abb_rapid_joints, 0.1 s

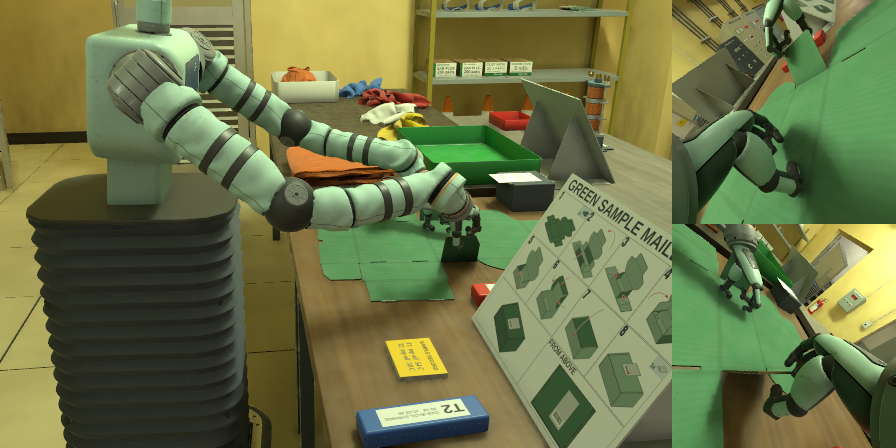R joints 51 25 -26 61 78 -58 -16, 649 -127 58, 15 15 -98, 69 69 21, 19, tips 14 18 90, 14 61 92, 5 37 62. L joints 54 18 -33 47 81 -47 -26, 644 68 5, 12 -17 -98, -66 72 -21, 20, tips 15 -16 90, 14 -61 91, 5 -36 62. Torso joints 253. Base. Camera 298 -1348 564, 6 93 -35, 100 -7 0
T_ROB_R: MoveAbsJ [51.0,25.4,-25.6,60.8,78.4,-57.9,-15.8], vmax, fine, tool0;
T_ROB_R: g_MoveTo 18.5;
T_ROB_R: Set_thumb [13.7,17.8,90.5];
T_ROB_R: Set_index [13.7,61.3,91.7];
T_ROB_R: Set_middle [5.0,36.5,62.4];
T_ROB_L: MoveAbsJ [54.3,18.1,-32.8,47.4,81.4,-47.4,-25.9], vmax, fine, tool0;
T_ROB_L: g_MoveTo 19.9;
T_ROB_L: Set_thumb [14.7,-16.1,89.6];
T_ROB_L: Set_index [14.0,-60.8,91.5];
T_ROB_L: Set_middle [5.3,-36.2,62.2];
Set_torso [253.5];
Set_base [0.0,0.0,0.0];

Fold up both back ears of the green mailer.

T_ROB_R: MoveAbsJ [52.0,23.7,-26.7,60.2,76.0,-57.0,-13.8], vmax, fine, tool0;
T_ROB_R: g_MoveTo 18.9;
T_ROB_R: Set_thumb [13.6,17.3,90.6];
T_ROB_R: Set_index [13.9,60.9,91.6];
T_ROB_R: Set_middle [5.0,36.6,62.6];
T_ROB_L: MoveAbsJ [53.6,17.5,-32.4,46.5,82.0,-46.2,-28.1], vmax, fine, tool0;
T_ROB_L: g_MoveTo 26.3;
T_ROB_L: Set_thumb [17.6,-8.2,89.5];
T_ROB_L: Set_index [13.9,-61.0,91.5];
T_ROB_L: Set_middle [4.9,-36.8,62.8];
Set_base [-0.1,0.0,0.0];
